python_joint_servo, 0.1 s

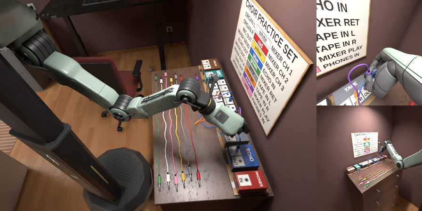R joints 87 41 86 -3 -79 44, 150 -772 153, 40 -29 -87, -54 -84 4, 0, tips 22 42 129, 24 69 131, 8 53 76, -13 51 67. Torso joints 682. Base. Camera -319 -712 797, 57 32 -76, 36 -92 -12
arm.servo_j([1.520, 0.718, 1.493, -0.045, -1.376, 0.773])
arm.gripper.move(0.000)
arm.move_thumb(0.022, 0.042, 0.129)
arm.move_index(0.024, 0.069, 0.131)
arm.move_middle(0.008, 0.053, 0.076)
arm.move_ring(-0.013, 0.051, 0.067)
torso.move(0.682)
base.move(0.000, 0.000, 0.000)

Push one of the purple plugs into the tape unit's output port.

arm.servo_j([1.526, 0.663, 1.467, 0.000, -1.284, 0.836])
arm.move_thumb(0.025, 0.063, 0.116)
arm.move_index(0.028, 0.050, 0.119)
arm.move_ring(-0.013, 0.052, 0.067)
